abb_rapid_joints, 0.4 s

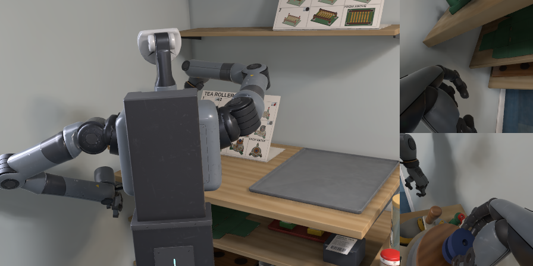R joints 96 42 -80 69 130 -65 -48, 639 1 1018, -1 0 -100, 1 100 0, 42, tips 17 17 123, 26 75 124, 6 75 124, -14 42 57. L joints -6 75 -48 131 -3 -54 85, 401 258 722, 0 0 -100, -100 -9 0, 16, tips 18 -24 107, 26 -69 109, 6 -44 75, -13 -40 67. Torso joints 601. Base. Camera -1278 -102 1530, 96 1 -29, -1 -100 -7
T_ROB_R: MoveAbsJ [96.4,41.9,-80.4,69.5,130.4,-65.2,-48.1], vmax, fine, tool0;
T_ROB_R: g_MoveTo 41.9;
T_ROB_R: Set_thumb [16.6,16.8,123.5];
T_ROB_R: Set_index [26.1,75.3,124.5];
T_ROB_R: Set_middle [5.6,75.1,124.3];
T_ROB_R: Set_ring [-13.5,42.3,56.8];
T_ROB_L: MoveAbsJ [-5.8,74.9,-48.3,130.6,-2.6,-53.6,84.5], vmax, fine, tool0;
T_ROB_L: g_MoveTo 15.9;
T_ROB_L: Set_thumb [17.5,-24.0,107.4];
T_ROB_L: Set_index [26.0,-68.8,109.0];
T_ROB_L: Set_middle [5.6,-43.9,74.9];
T_ROB_L: Set_ring [-13.1,-40.4,66.6];
Set_torso [600.9];
Set_base [0.0,0.0,0.0];

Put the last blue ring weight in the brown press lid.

T_ROB_R: MoveAbsJ [95.1,41.7,-80.5,70.1,129.5,-64.0,-48.4], vmax, fine, tool0;
T_ROB_R: g_MoveTo 27.3;
T_ROB_R: Set_thumb [18.6,34.8,120.0];
T_ROB_R: Set_index [25.2,65.6,122.8];
T_ROB_R: Set_middle [5.6,66.8,121.7];
T_ROB_R: Set_ring [-13.3,41.9,56.9];
T_ROB_L: g_MoveTo 16.1;
T_ROB_L: Set_thumb [17.6,-23.8,107.4];
T_ROB_L: Set_index [26.3,-68.1,109.0];
T_ROB_L: Set_middle [5.6,-44.0,74.2];
T_ROB_L: Set_ring [-13.1,-40.4,66.7];
